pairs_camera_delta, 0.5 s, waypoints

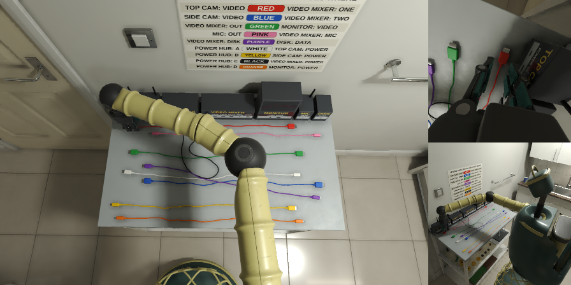R -329 -78 1159, 1 31 95, -1 -95 31, 33. Base. Camera 1119, 0 -33 -94

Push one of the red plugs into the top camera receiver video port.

position x=+0 y=+1 z=+9 rotation rx=+0.3 ry=-0.1 rz=+0.0 | base forward=+0 left=+0 turn_left=+0.0
